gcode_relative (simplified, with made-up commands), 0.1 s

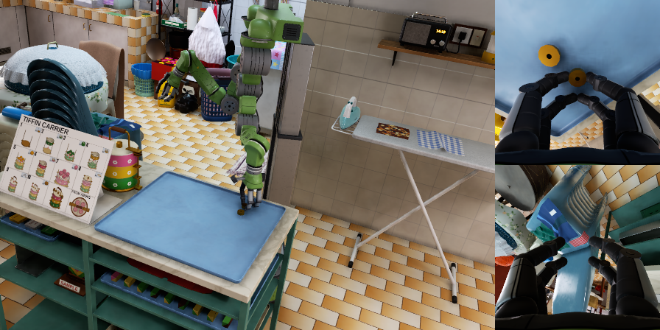R 517 -266 992, 52 -9 -85, -39 86 -33, 35, tips 18 -26 147, 18 25 146, -18 25 146, -18 -26 146. L 53 474 841, 0 0 -100, 33 -94 0, 21, tips 18 18 146, 18 -19 146, -18 -6 143, -18 7 143. Base. Camera 183 1927 1761, -6 -89 -46, -99 1 11

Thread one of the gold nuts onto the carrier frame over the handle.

T1 G91 G1 X0.0 Y0.0 Z0.0 A0.0 B0.0 C0.0 S35.6
T2 G91 G1 X1.4 Y1.7 Z6.0 A0.0 B0.0 C0.0 S6.4
